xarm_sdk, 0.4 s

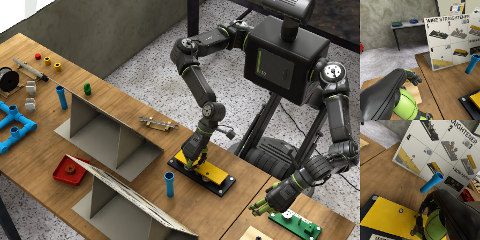R 600 0 56, -1 5 -100, 99 -16 -2, 2, tips 17 34 106, 18 58 108, 7 45 63, -10 43 56, -22 42 51. L 629 283 134, 0 -54 -84, -100 -1 1, 75, tips 15 -2 125, 24 -92 126, 6 -92 126, -10 -40 66, -21 -39 59. Base. Camera 1489 669 1497, -52 -44 -73, -63 78 -2
right.set_servo_cartesian([600.1, -0.3, 56.2, -179.0, -2.9, 80.8])
right.set_gripper_position(21)
right.move_thumb(17.4, 34.1, 106.0)
right.move_index(18.3, 57.8, 108.0)
right.move_middle(6.7, 45.3, 62.8)
right.move_ring(-10.1, 43.0, 55.8)
right.move_little(-21.8, 41.8, 51.2)
left.set_servo_cartesian([629.2, 283.2, 133.7, 179.5, -32.3, -89.4])
left.set_gripper_position(665)
left.move_thumb(14.8, -1.8, 124.6)
left.move_index(23.8, -91.5, 125.7)
left.move_middle(5.9, -92.4, 125.9)
left.move_ring(-10.0, -40.5, 66.2)
left.move_little(-21.0, -38.9, 59.3)
base.move(0.0, 0.0, 0.0)

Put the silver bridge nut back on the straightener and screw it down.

right.set_servo_cartesian([600.1, 0.5, 52.7, -178.8, -3.4, 80.8])
right.set_gripper_position(0)
right.move_thumb(17.8, 39.9, 103.4)
right.move_index(18.7, 52.1, 105.2)
right.move_middle(6.7, 44.6, 62.6)
right.move_ring(-10.2, 43.3, 55.5)
right.move_little(-21.3, 41.2, 51.3)
left.set_servo_cartesian([629.3, 283.5, 133.5, 179.5, -32.3, -89.4])
left.set_gripper_position(661)
left.move_thumb(14.9, -2.2, 124.6)
left.move_index(23.8, -91.3, 125.7)
left.move_middle(5.9, -92.5, 125.8)
left.move_little(-20.7, -39.0, 59.4)
base.move(-0.1, 0.0, 0.0)
